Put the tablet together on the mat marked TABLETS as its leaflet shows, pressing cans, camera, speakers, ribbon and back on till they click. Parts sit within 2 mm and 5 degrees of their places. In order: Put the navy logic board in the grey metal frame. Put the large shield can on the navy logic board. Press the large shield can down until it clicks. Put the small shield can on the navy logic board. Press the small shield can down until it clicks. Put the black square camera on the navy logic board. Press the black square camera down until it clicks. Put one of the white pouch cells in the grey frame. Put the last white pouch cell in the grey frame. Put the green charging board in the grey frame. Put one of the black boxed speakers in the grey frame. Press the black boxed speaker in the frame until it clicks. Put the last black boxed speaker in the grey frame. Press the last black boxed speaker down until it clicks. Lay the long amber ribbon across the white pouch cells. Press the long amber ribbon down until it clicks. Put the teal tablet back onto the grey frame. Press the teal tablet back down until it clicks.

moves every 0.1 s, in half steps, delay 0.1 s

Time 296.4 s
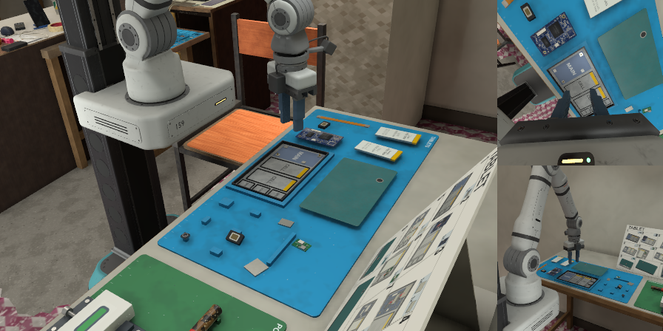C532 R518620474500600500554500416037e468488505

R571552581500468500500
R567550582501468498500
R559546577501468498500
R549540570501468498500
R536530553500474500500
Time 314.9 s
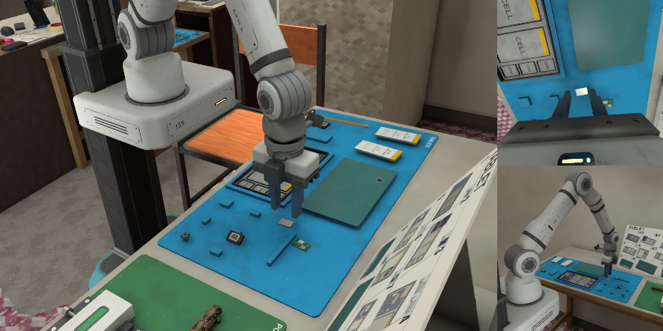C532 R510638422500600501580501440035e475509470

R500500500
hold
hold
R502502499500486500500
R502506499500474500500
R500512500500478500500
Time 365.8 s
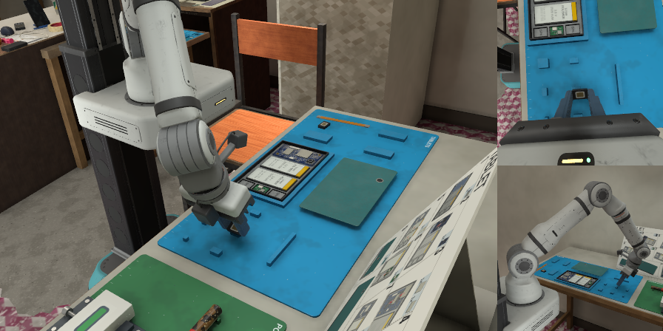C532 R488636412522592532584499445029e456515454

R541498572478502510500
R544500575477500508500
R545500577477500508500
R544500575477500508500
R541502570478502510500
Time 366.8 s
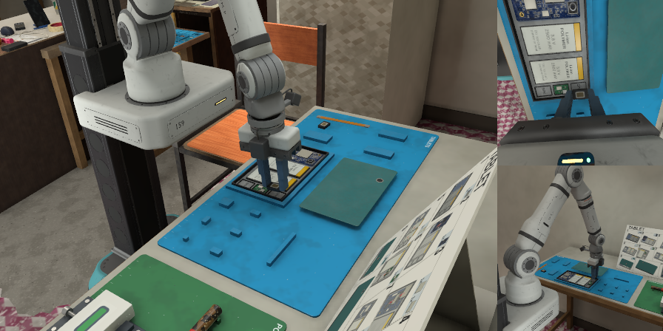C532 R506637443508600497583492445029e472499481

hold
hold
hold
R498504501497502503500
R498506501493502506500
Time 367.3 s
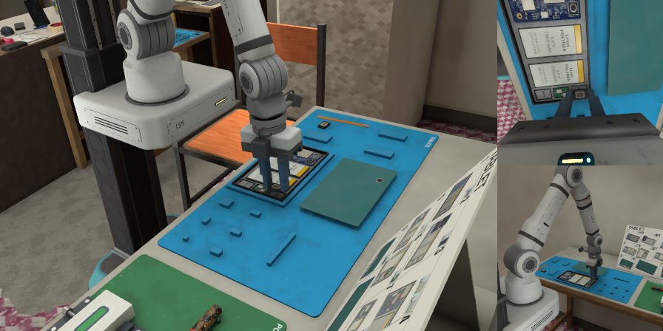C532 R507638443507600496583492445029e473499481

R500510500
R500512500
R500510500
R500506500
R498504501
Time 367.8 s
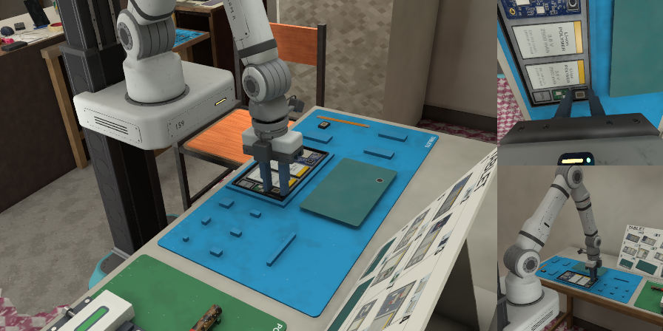C532 R507641444505600493583492445029e475501481

R498502501
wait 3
R498500501500500500510
R498500501500500500504
hold
R500494500508500506500
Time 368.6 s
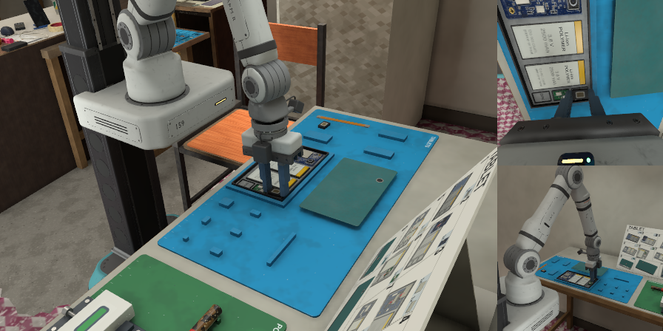C532 R506641444505600493583492445033e475501480

R500490500513500511500
R502490499513500509500
R502496499
hold
hold
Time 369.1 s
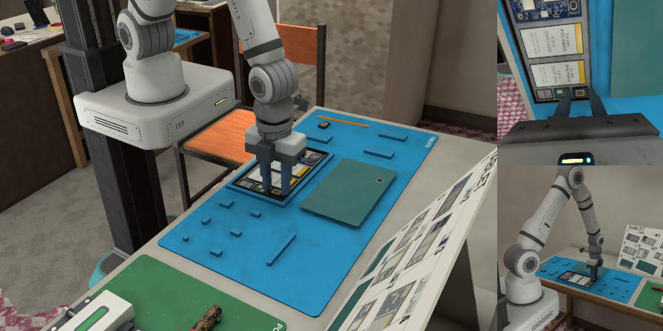C532 R507640444500600500583500445033e475502480

R499500498500500500467
hold
R500500500
hold
hold
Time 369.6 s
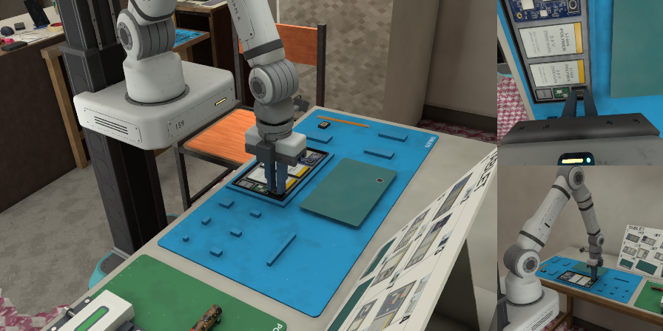C532 R507640443500600500583501445008e475502479

hold
hold
R500504500
R500508500
R500510500
R500508500
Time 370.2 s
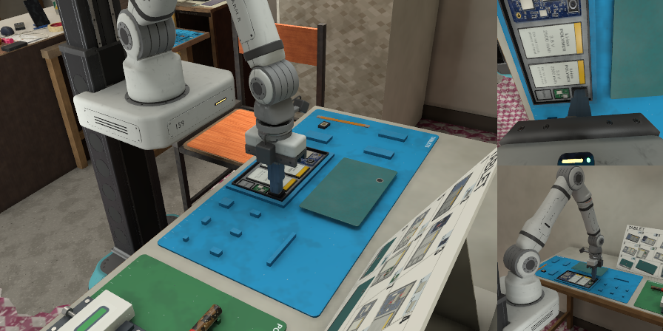C532 R507641443500600500583501445000e476502479

R500510500
R500512500
R500516500
R500518500
R500520500
hold
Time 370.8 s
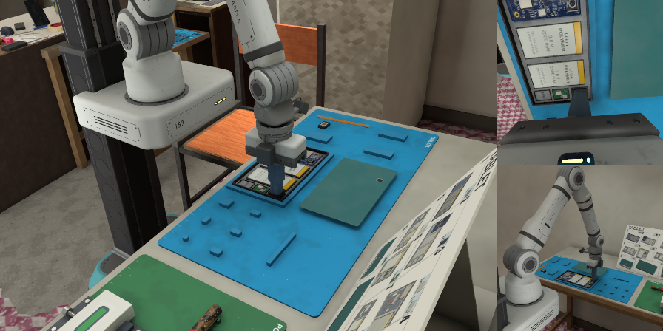C532 R507641443500600500583500445000e476503479

hold
R500500500
R501482502
R506474515
R513472536498502501529
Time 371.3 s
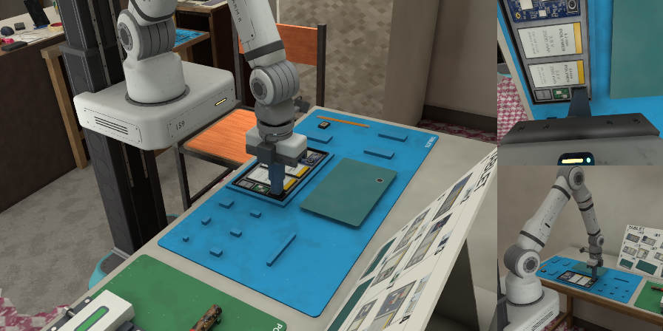C532 R507639443500600500583501445000e476502479

R526482561
R535486580500504500500
R541492593
R542496597
R545500600500502500500
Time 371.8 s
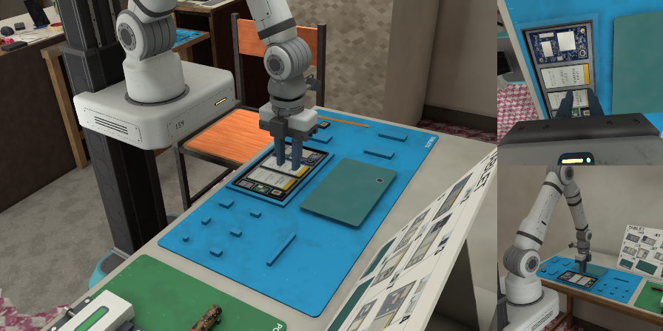C532 R515635461499600500582500443029e478497490

R543500600500504500500
R543498602
R545498600502504499500
R545500600
R545500600502504499500
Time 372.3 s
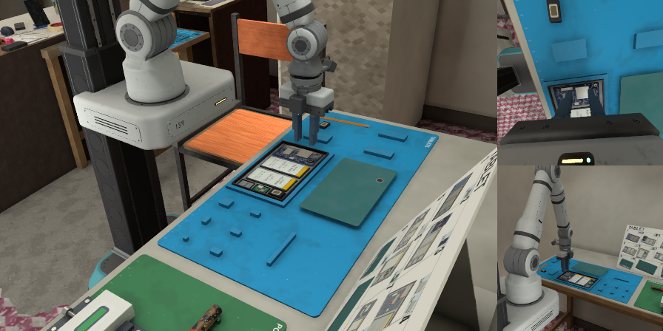C532 R526635486499600499580500440029e484496504

R543500600
R543500600499504498500
R541506593
R538510581502502499500
R528514561502502499500
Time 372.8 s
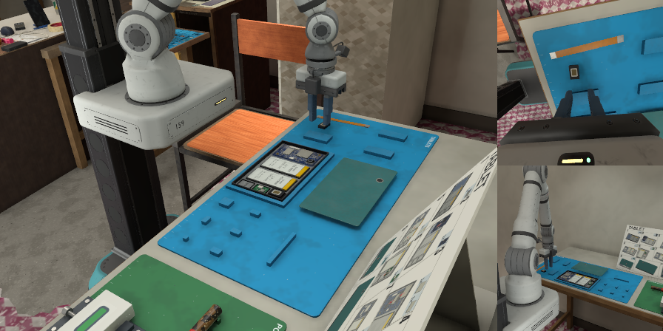C532 R536636511500600499579499439029e490497517

R516516539502502499500
R507510521
hold
hold
hold
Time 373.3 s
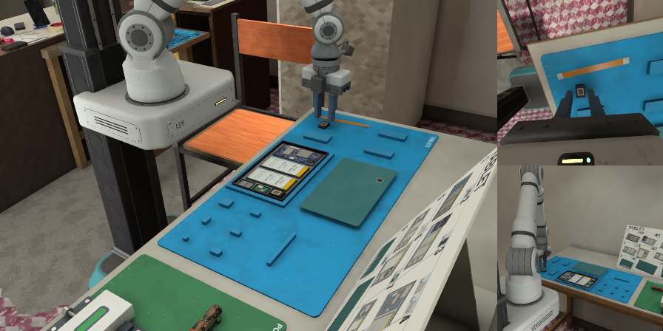C532 R540638518500600500578500438029e494499522

R499508498
R499514496
R499518496
R499514498
R500510500
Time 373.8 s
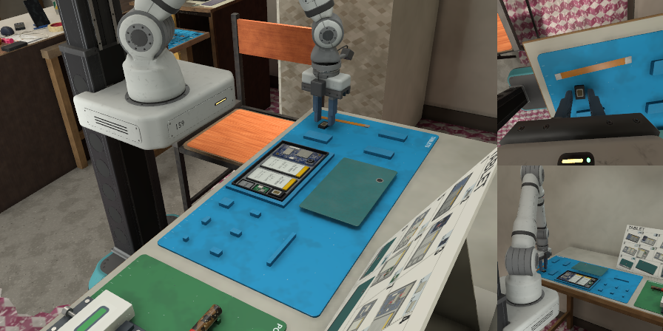C532 R540641517500600500578500438029e496501521

R500506500
R500504500
hold
hold
R500498500500500500487
hold
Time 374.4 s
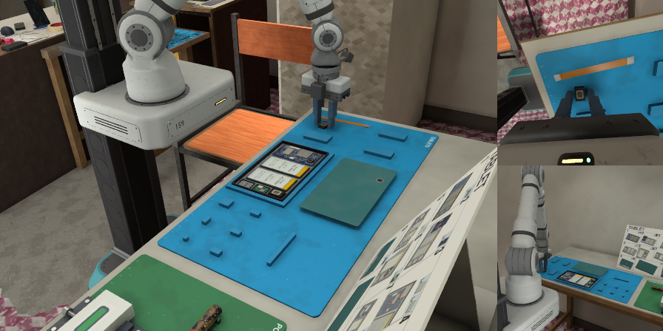C532 R540642517500600500578500438029e497502521

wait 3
R500500500500500500496
hold
hold
R500486500
R498472499500502500500
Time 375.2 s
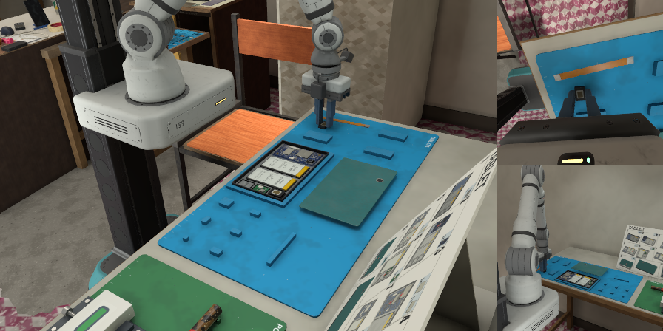C532 R540642517500600500578500438019e497502521

R493470489500512500500
R485478475500524500500
R476484457498534499500
R468486440498540499500
R459490430498542499500
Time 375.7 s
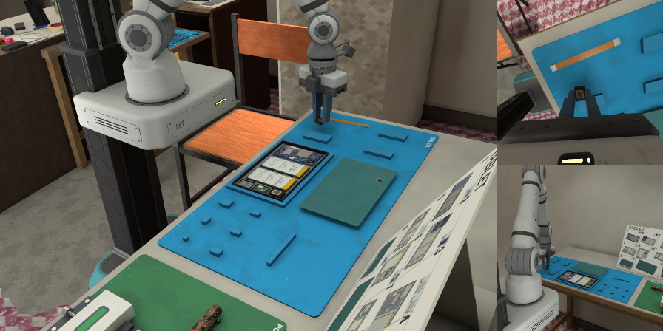C532 R536636511500600499566499425019e491498519

R456496427498542499500
R454498427498540499500
R454498427498540499500
R452500428496540501500
R451500430496540501500
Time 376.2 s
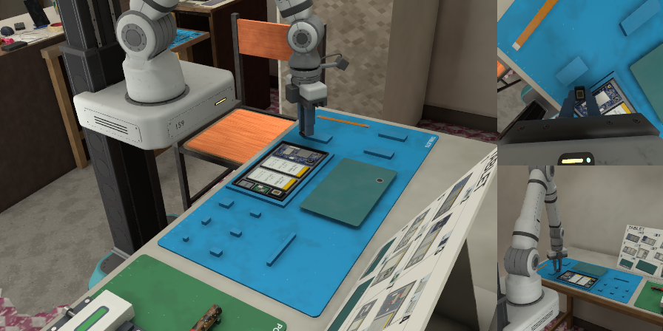C532 R525635493501600498535498406019e485495510

R449500433496540501500
R447498431498540499500
R447500431498540501500
R445500434496542501500
R446500436496542501500
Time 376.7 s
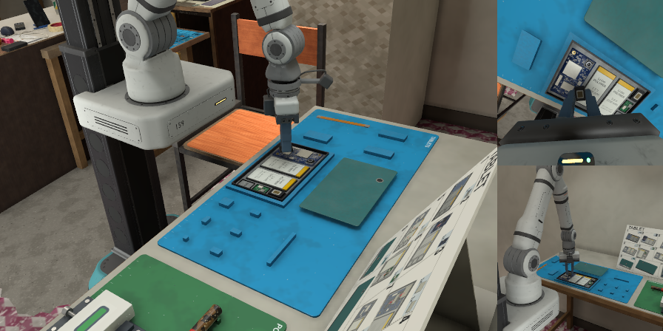C532 R512635476500600496501496400019e478493501

R444498436496540501500
R442500437498540501500
R443502440498540501500
R447506446496540501500
R452508452497540503500
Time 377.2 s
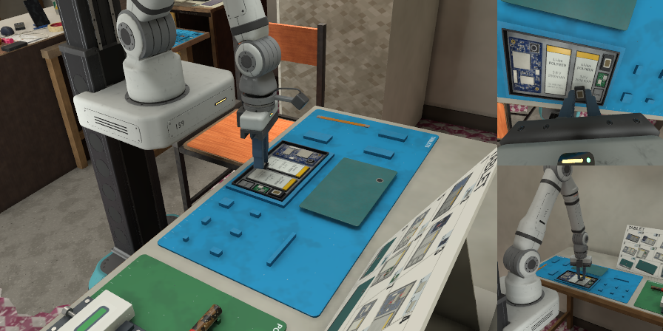C532 R498636460498600494466494406019e471493492

R464512466497534503500
R476512477499526502500
R489506488498514501500
R497502495500506500500
hold
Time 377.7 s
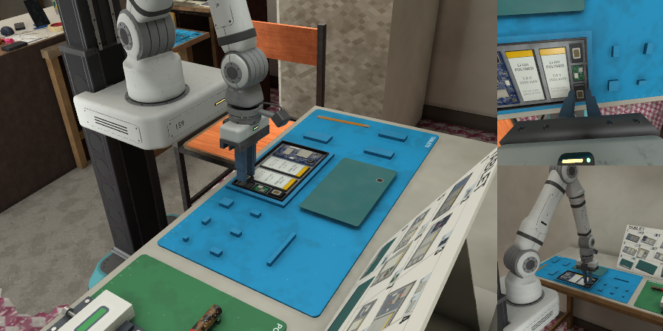C532 R491638454495600493445492417019e469495486

hold
hold
R499502502
R499506502
R498512501
R500512500
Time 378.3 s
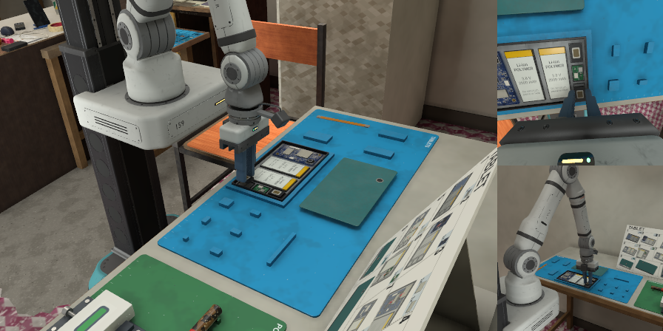C532 R491639454495600494445492417019e469495486

R500510500
R500506500499502498500
R500504500
R501502502
hold
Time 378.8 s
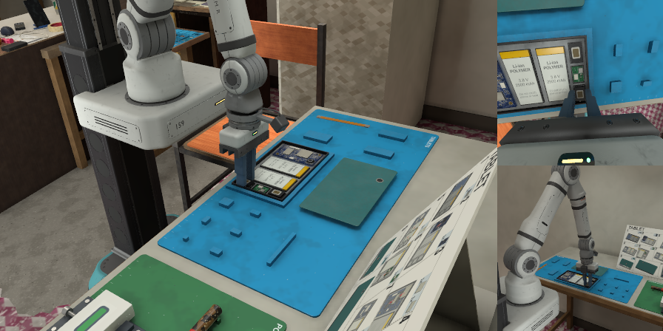C532 R491641454496600493445492417019e471497484

hold
hold
R500500500500500500510
R500500500500500500504
hold
hold
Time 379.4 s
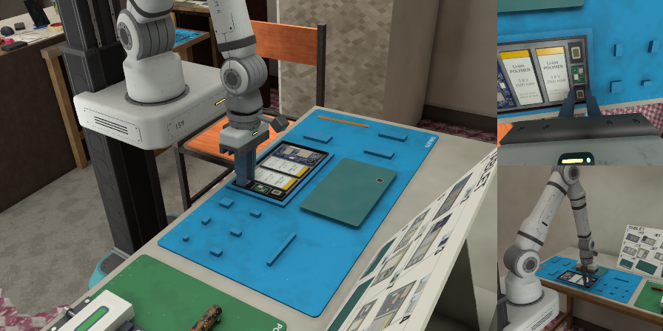C532 R491641454496600493444492417025e471497484

R500496500506500498500
R500492500513500493500
R500490500514500490500
hold
R500498500
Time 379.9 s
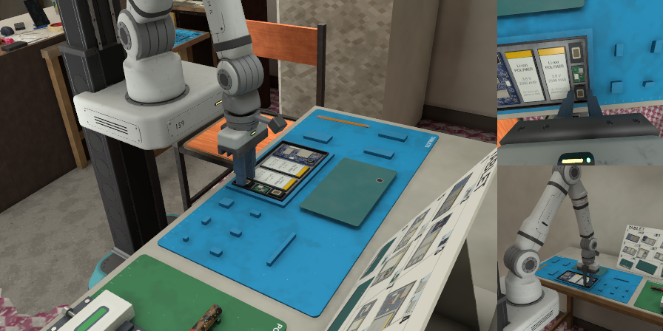C532 R491640454499600500444499417023e468496483

hold
R498500499500500500477
hold
R500500500
hold
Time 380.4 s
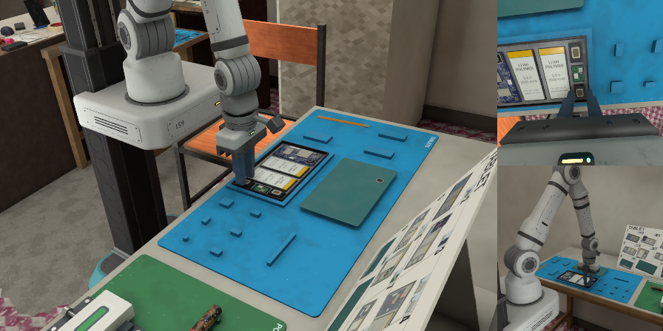C532 R491640454500600501444501417018e468496483

hold
hold
hold
R500504500
R500508500
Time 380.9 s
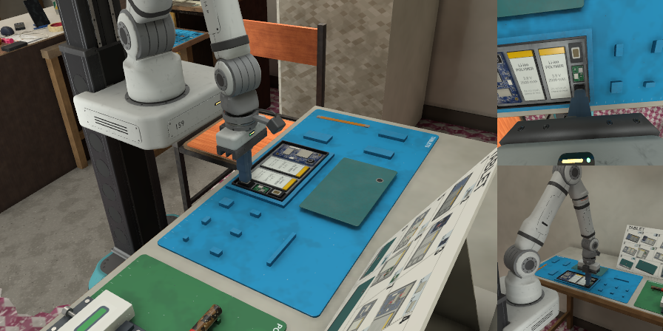C532 R491640454500600501444501417000e468496483

R500510500
R500508500
R498510501
R498512501
R499516502
R501518502
